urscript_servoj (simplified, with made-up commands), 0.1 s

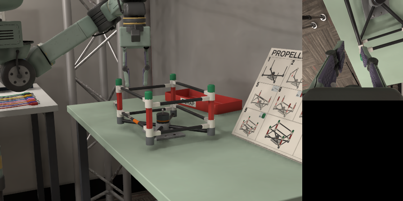R joints 8 119 76 97 -121 -98 -169, 432 -418 202, 0 0 -100, 85 -53 0, 36. Torso joints 578. Base. Camera -218 -1403 389, 57 80 -21, 81 -58 -3
servoj([0.1375, 2.0736, 1.3295, 1.6964, -2.1093, -1.7182, -2.9464])
rq_move(179)
set_torso([0.578])
set_base([0.000, 0.000, 0.0000])

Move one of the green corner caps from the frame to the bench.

servoj([0.1359, 2.0762, 1.3266, 1.7003, -2.1103, -1.7179, -2.9496])
set_base([0.020, -0.008, 0.0001])
